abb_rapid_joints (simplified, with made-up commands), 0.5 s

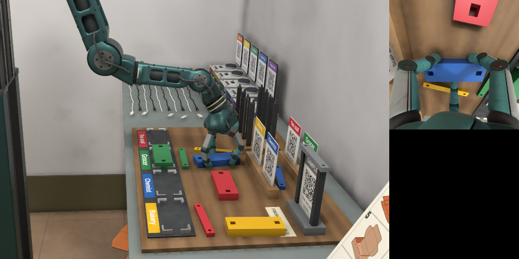R joints 5 12 73 -15 -47 -157, 509 -61 30, 0 -1 -100, -93 37 0, 67, tips 0 -40 153, 36 21 153, -38 22 153. Torso joints 811. Base. Camera 202 -1348 633, 16 92 -36, 99 -16 5
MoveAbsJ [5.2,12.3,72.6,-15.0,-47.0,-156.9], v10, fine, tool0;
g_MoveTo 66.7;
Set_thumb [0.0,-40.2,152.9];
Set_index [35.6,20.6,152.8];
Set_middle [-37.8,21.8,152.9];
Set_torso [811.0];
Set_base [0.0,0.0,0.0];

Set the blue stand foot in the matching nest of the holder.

MoveAbsJ [6.0,10.9,76.1,-14.2,-48.9,-158.0], v30, fine, tool0;
g_MoveTo 48.2;
Set_thumb [0.0,-28.7,149.0];
Set_index [20.3,11.8,147.8];
Set_middle [-20.1,11.0,148.0];
